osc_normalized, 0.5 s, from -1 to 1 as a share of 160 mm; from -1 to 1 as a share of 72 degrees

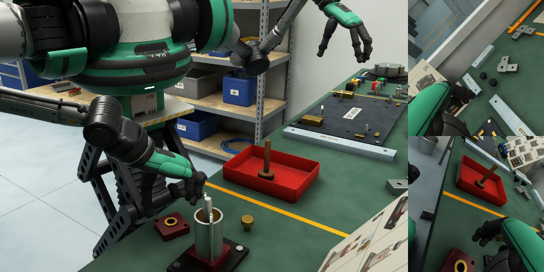R 322 -136 60, 0 1 -100, 19 98 1, 69, tips 15 4 125, 24 89 126, 6 89 126, -10 40 66, -21 39 59. L 315 447 258, 1 0 -100, -100 0 -1, 96, tips 15 12 123, 21 -106 124, 4 -106 125, -12 -107 122, -28 -104 102. Base. Camera 777 -443 435, -69 60 -40, 66 75 -2

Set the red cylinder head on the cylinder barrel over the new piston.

[-0.002, -0.001, -0.084, -0.001, 0.003, -0.004, -0.30, -0.003, 0.028, 0.000, 0.000, -0.007, 0.000, 0.000, -0.014, -0.003, 0.000, 0.000, 0.000, 0.000, 0.000, 0.000, 0.000, 0.000, 0.000, 0.000, 0.000, 0.000, -1.00, 0.000, 0.000, 0.000, 0.000, 0.000, 0.000, 0.000, 0.000, 0.000, 0.000, 0.000, 0.000, 0.000, 0.000, 0.000, 0.000, 0.000, 0.000]
